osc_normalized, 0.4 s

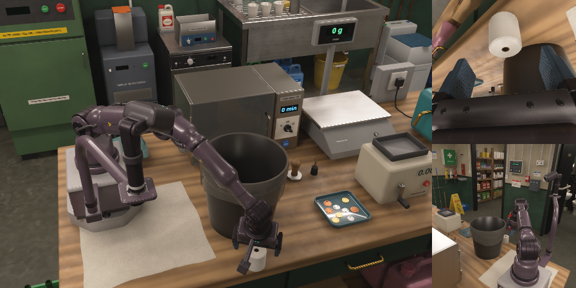R 364 -387 104, 17 30 -94, -87 50 0, 94. Camera 27 -1066 937, 25 78 -57, 95 -30 1

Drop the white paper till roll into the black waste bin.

[0.037, 0.083, -0.251, 0.000, 0.000, 0.000, -1.00]
